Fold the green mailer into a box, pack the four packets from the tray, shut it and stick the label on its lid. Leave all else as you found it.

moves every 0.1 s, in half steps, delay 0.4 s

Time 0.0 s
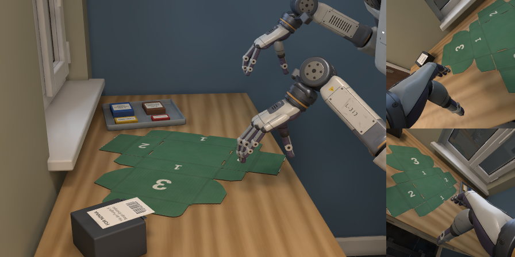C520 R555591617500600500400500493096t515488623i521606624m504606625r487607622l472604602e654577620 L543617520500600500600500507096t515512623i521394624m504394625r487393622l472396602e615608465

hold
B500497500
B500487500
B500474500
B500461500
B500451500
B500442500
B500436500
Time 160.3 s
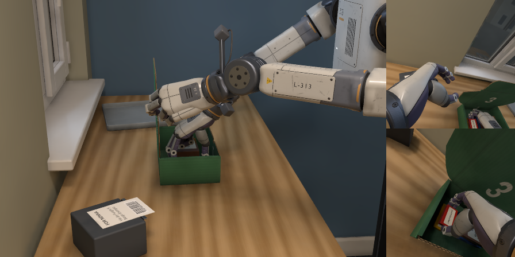C520 R497637553501600500400501491055t515511625i524581625m506581625r490543556l478542551e543595636 L486583506471557577594500535034t515478624i524429626m506429625r490460566l478461559e597557439

Rt500499500i500499500m500499500
Rt500498500i500502500m500502500
Rt500496500i500504500m500504500
Rt500495500i500507500m500507500r500499502l500499501
Rt500496500i500505500r501497503l501497503
Rt500498500r500498506l500499504
Rr500499504l500499503
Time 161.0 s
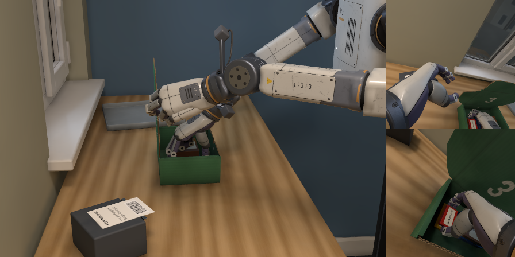C520 R497637553500600500400500491059t515509625i524583626m506583626r490543556l478542551e543595636 L486583506471557577594500535034t515478624i524429626m506429625r490460566l478461559e596557439

Rr500500503l501499505
Rt500501500r500500502
R500488500r500500502l501500504
R500466500r500500502l500500502
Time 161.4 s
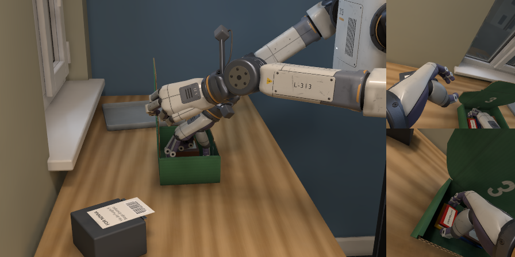C520 R497637553500600500400500491069t515505625i524588626m506589626r490540560l478540554e543595636 L486583506471557577594500535034t515478624i524429626m506429625r490460566l478461559e596557439

R500436500r500500502
R500414500r500500502
R500398504500500506500e475460502
R500388515499500517500e474456515
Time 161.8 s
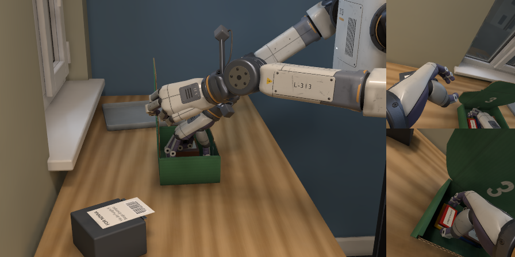C520 R497636553500600500400500491069t515505625i524588626m506589626r490540564l479539559e543595636 L486583506471557577594500535034t515478624i524429626m506429625r490460566l478461559e596557439

R496388535498500525500e478458536
R492396555496500529500e486464555
R489414567498500525500
R490434565498500521500
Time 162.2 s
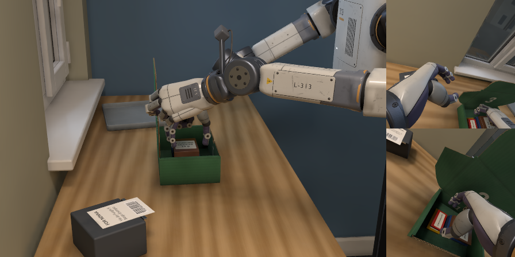C520 R497619553497600500400497491069t515505625i524588626m506589626r490540566l479539560e539590636 L486583506471557577594500535034t515478624i524429626m506429625r490460566l478461559e596557439

R491454553498500514500
R493472536499500508500
R495484522500500504500
hold
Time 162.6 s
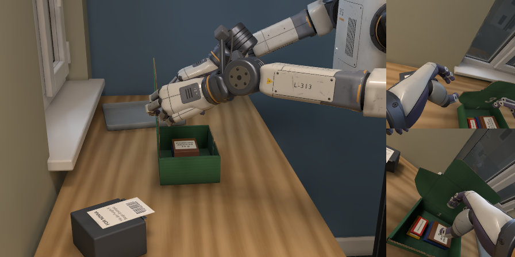C520 R495600564480598498403480491069t515505625i524588626m506589626r490540566l479539560e536583645 L486583506471557577594500535034t515478624i524429626m506429625r490460566l478461559e597558439

hold
hold
R492456499499500508500t500503500i500496500m500495500
R485414500499500519500e481458494
